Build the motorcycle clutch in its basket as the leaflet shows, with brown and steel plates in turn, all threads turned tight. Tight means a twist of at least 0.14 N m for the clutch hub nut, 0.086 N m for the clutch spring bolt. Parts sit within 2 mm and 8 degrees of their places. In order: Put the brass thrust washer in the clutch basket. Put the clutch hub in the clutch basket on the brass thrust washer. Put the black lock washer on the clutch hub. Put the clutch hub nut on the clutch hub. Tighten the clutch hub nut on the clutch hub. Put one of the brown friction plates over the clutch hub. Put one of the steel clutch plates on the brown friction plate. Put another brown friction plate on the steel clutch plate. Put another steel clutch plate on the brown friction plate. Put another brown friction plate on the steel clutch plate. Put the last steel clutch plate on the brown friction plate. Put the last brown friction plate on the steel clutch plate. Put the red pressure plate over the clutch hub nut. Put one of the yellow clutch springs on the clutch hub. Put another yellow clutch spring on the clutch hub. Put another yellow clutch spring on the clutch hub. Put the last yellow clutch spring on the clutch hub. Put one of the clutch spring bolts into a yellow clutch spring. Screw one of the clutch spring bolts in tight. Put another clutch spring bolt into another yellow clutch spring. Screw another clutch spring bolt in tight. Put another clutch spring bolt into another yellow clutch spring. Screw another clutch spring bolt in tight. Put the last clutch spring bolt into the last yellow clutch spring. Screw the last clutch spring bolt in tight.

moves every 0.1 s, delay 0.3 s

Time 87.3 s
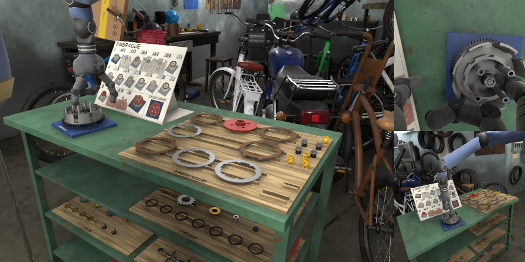C522 R405580523500600499429499430078t500424676i515573680m485475619e483450461

R483498485t500499500
R483499478t500496500
R492500481i500488501
R507499496
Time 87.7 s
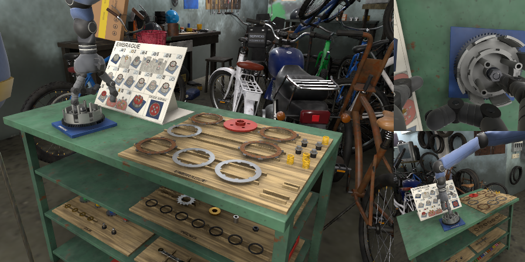C522 R403580525500600499428499430077t500425676i515574679m485475619e480451462

R520498514e504497500
R520499521
R510499516t500501501
R501499510t500501500
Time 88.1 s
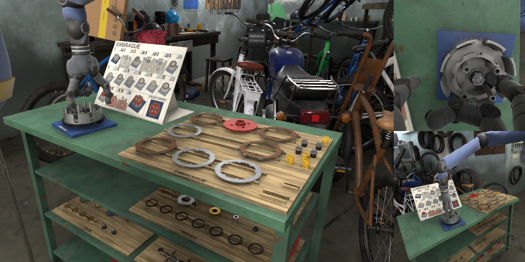C522 R401580519500600500429500430071t500421676i515554681m485475619e482451461

R498498509t500501500
R493498501t500501500
R483498485t500501500
R483499478
